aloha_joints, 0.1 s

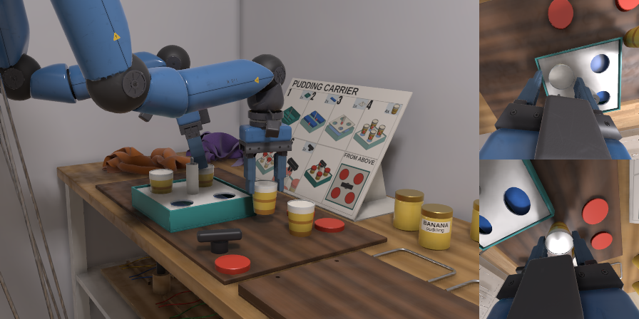R joints -10 13 83 0 -96 -65, 514 -137 88, 0 0 -100, 97 -25 0, 51. L joints -22 1 100 0 -87 -1, 469 60 107, 23 -9 -97, -39 -92 0, 66. Torso joints 845. Base. Camera -97 -1034 393, 51 83 -23, 85 -52 0
[-0.380, 0.022, 1.750, 0.002, -1.525, -0.024, 0.70, -0.179, 0.233, 1.443, 0.001, -1.672, -1.135, 0.54, 0.845, 0.000, 0.000, 0.000]

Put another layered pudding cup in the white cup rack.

[-0.301, -0.021, 1.863, 0.022, -1.597, -0.100, 0.70, -0.231, 0.225, 1.561, 0.000, -1.784, -1.084, 0.49, 0.845, 0.000, 0.000, 0.000]
